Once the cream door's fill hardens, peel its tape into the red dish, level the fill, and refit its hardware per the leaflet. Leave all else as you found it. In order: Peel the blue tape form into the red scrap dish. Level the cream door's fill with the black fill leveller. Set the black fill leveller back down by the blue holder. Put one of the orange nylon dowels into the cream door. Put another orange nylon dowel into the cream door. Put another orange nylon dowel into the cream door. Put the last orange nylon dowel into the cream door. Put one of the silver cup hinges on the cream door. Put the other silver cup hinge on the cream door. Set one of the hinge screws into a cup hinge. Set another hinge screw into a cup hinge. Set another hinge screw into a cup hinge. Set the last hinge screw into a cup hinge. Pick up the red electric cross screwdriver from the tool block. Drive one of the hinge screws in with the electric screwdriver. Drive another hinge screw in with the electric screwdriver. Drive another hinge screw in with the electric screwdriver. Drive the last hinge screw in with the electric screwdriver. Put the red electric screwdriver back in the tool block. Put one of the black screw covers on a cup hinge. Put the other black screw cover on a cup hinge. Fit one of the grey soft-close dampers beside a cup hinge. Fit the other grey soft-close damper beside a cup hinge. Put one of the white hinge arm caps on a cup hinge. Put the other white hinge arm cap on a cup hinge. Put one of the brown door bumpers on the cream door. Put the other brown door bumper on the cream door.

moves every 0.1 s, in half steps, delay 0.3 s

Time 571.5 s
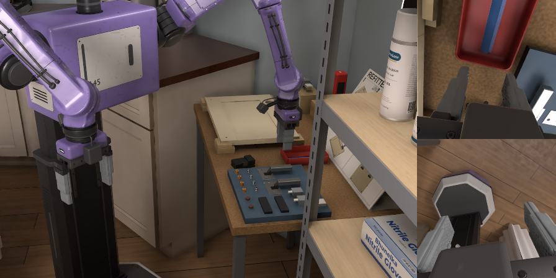C526 R439642479500600500433500425094e384524484 L558674600501600500525500403050e528540608

L402514479501488501500
L439514487
L469510494500496503503
hold
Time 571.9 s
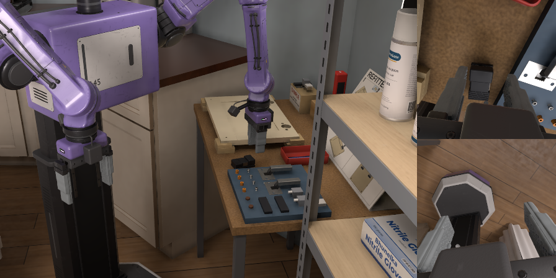C526 R439641479500600500433500425094e384524484 L536674595501600500533499406050e523537599

hold
hold
hold
hold
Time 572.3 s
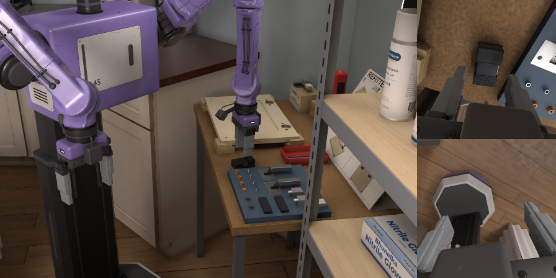C526 R439642479500600500433500425094e384524484 L531676594500600500536500407053e523537598

hold
L501522499499498499500
L501544496499496499500
L501560496
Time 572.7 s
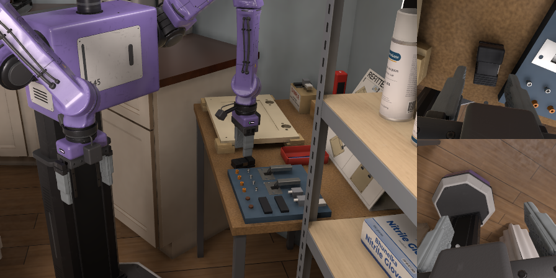C526 R439642479500600500433500425094e384524484 L530676594499600500536500407053e523537598

L503560497
L501546499
L500530500
hold
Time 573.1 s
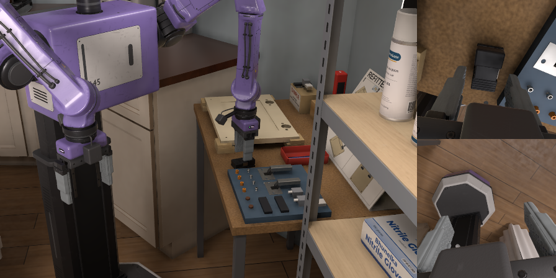C526 R439641479500600500433500425094e384524484 L531682594500600499537500407053e528544596

hold
hold
L500500500500498500460
L500500500500498500460
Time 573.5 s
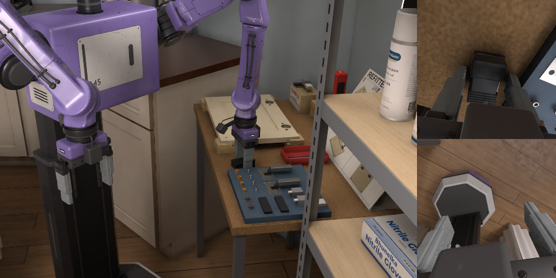C526 R439641479500600500433500425094e384524484 L531687594500600499537499407053e530548595

L500500500500500500460
hold
hold
hold
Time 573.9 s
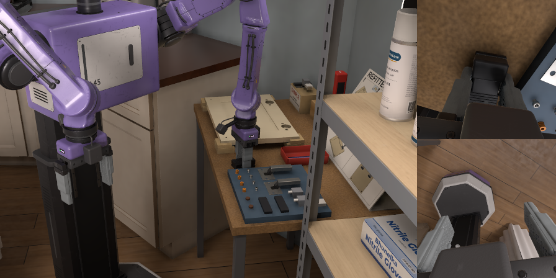C526 R439642479500600500433500425094e384524484 L531687594500600499538499407037e530548595

L500474500
L500448503
L506420520
L511410542500504500500
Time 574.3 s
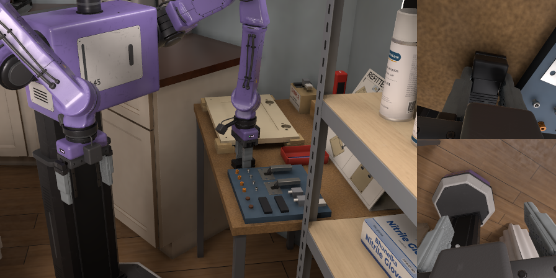C526 R439642479500600500433500425094e384524484 L531687594500600499537499407037e529547595

L521426575501514501500
L530450603501524501500
L536476623501530501500
L539494629503530500500
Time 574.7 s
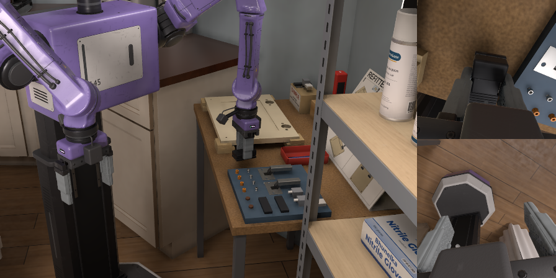C526 R439642479500600500433500425094e384524484 L532676597500600499537499407037e523536603

L533510614503526500500
L527522592503520500500
L516530561
L509532534
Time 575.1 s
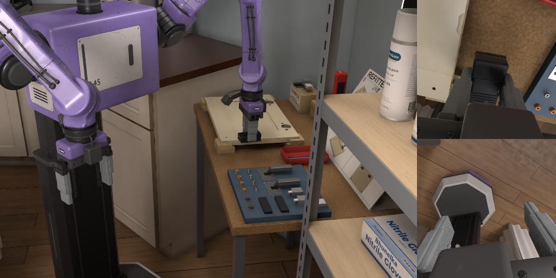C526 R439641479500600500433500425094e384524484 L538671614500600499523499403037e523534619

L503524514
hold
hold
hold
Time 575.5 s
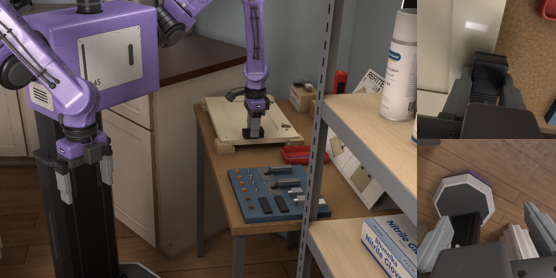C526 R439641479500600500433500425094e384524484 L540675624500600500516500401037e526538624

hold
hold
L500502500
L503504500
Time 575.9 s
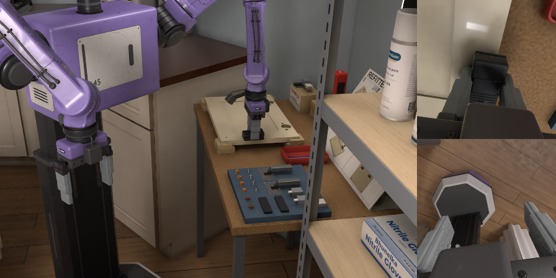C526 R439641479500600500433500425094e384524484 L540676624500600500516500401037e527539624

L510506501
L523506503
L538504507
L551504508
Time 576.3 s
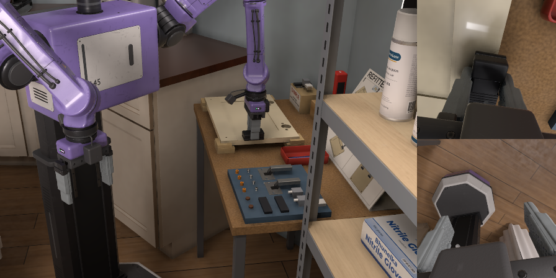C526 R439641479500600500433500425094e384524484 L540677624500600500516500401037e527539625

L558504510
L554504508
L544504507
hold
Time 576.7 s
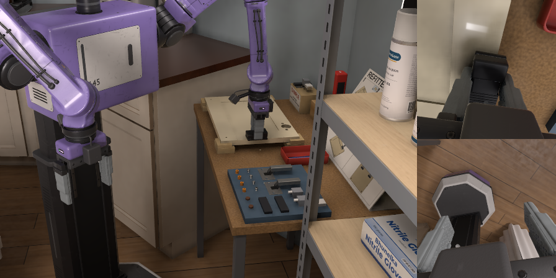C526 R439642479500600500433500425094e384524484 L545677625500600500516500401037e527540627

L508504503
L487504499
L469504497
L453504493500502500500
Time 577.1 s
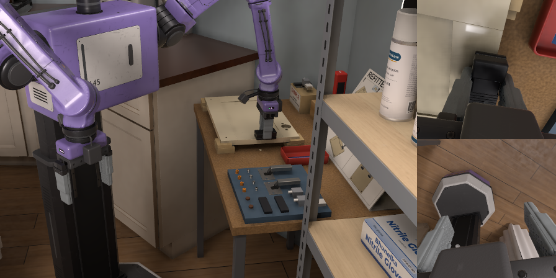C526 R439642479500600500433500425094e384524484 L552677626500600500516500401037e528541628

L445504493
L446504492
L455504495
hold
